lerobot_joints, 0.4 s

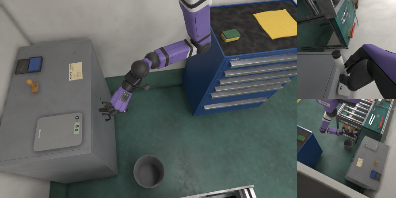R joints -18 -30 129 -21 -45 -47, 302 168 997, 62 -13 -78, 26 96 5, 11, tips 15 34 122, 21 60 122, 4 59 123, -12 53 119, -28 55 107. Torso joints 439. Camera 194 557 1762, -7 -48 -87, -99 15 0
{"j1.pos": -17.8, "j2.pos": -29.5, "j3.pos": 129.5, "j4.pos": -21.3, "j5.pos": -45.3, "j6.pos": -46.6, "grip.pos": 11, "thumb_x.pos": 15.4, "thumb_y.pos": 33.8, "thumb_z.pos": 121.5, "index_x.pos": 20.6, "index_y.pos": 60.2, "index_z.pos": 122.3, "middle_x.pos": 4.0, "middle_y.pos": 58.5, "middle_z.pos": 122.7, "ring_x.pos": -12.4, "ring_y.pos": 53.5, "ring_z.pos": 119.3, "little_x.pos": -27.8, "little_y.pos": 55.4, "little_z.pos": 107.3, "t1.pos": 439.4}

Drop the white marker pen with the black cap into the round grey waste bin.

{"j1.pos": -32.4, "j2.pos": -30.7, "j3.pos": 121.6, "j4.pos": -19.9, "j5.pos": -38.9, "j6.pos": -53.0, "grip.pos": 0, "thumb_x.pos": 17.4, "thumb_y.pos": 45.9, "thumb_z.pos": 117.4, "index_x.pos": 20.2, "index_y.pos": 53.0, "index_z.pos": 120.5, "middle_x.pos": 4.2, "middle_y.pos": 55.8, "middle_z.pos": 121.7, "ring_x.pos": -12.4, "ring_y.pos": 53.4, "ring_z.pos": 119.3, "little_x.pos": -27.7, "little_y.pos": 55.3, "little_z.pos": 107.6, "t1.pos": 439.4}
